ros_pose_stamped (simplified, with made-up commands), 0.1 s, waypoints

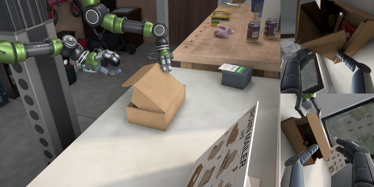R 360 -11 204, 99 8 -6, 8 -23 97, 47, tips 0 -33 145, 12 32 147, -12 32 146. L 548 109 123, 40 -83 -39, -8 39 -92, 55, tips 0 34 145, 12 -37 147, -12 -38 147. Base. Camera 884 -858 607, -39 78 -49, 91 40 -8
right_pose: {position: {x: 0.3602, y: -0.0109, z: 0.2045}, orientation: {x: 0.554, y: 0.473, z: 0.557, w: 0.399}}
right_gripper: {position: 0.0474}
right_thumb: {thumb_x: 0.0000, thumb_y: -0.0330, thumb_z: 0.1454}
right_index: {index_x: 0.0115, index_y: 0.0316, index_z: 0.1467}
right_middle: {middle_x: -0.0115, middle_y: 0.0315, middle_z: 0.1463}
left_pose: {position: {x: 0.5478, y: 0.1095, z: 0.1229}, orientation: {x: -0.147, y: 0.820, z: -0.533, w: 0.150}}
left_gripper: {position: 0.0545}
left_thumb: {thumb_x: 0.0000, thumb_y: 0.0341, thumb_z: 0.1447}
left_index: {index_x: 0.0115, index_y: -0.0374, index_z: 0.1467}
left_middle: {middle_x: -0.0115, middle_y: -0.0375, middle_z: 0.1466}
base: {forward: 0.0000, left: 0.0000, turn_left: 0.000}

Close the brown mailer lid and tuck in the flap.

right_pose: {position: {x: 0.3944, y: 0.0168, z: 0.2149}, orientation: {x: 0.474, y: 0.487, z: 0.575, w: 0.455}}
right_thumb: {thumb_x: 0.0000, thumb_y: -0.0313, thumb_z: 0.1455}
right_index: {index_x: 0.0115, index_y: 0.0318, index_z: 0.1467}
right_middle: {middle_x: -0.0115, middle_y: 0.0308, middle_z: 0.1465}
left_pose: {position: {x: 0.5424, y: 0.1077, z: 0.1095}, orientation: {x: -0.146, y: 0.821, z: -0.533, w: 0.145}}
left_gripper: {position: 0.0902}
left_thumb: {thumb_x: 0.0000, thumb_y: 0.0715, thumb_z: 0.1409}
left_index: {index_x: 0.0115, index_y: -0.0347, index_z: 0.1464}
left_middle: {middle_x: -0.0115, middle_y: -0.0378, middle_z: 0.1466}
base: {forward: 0.0000, left: 0.0000, turn_left: -0.001}
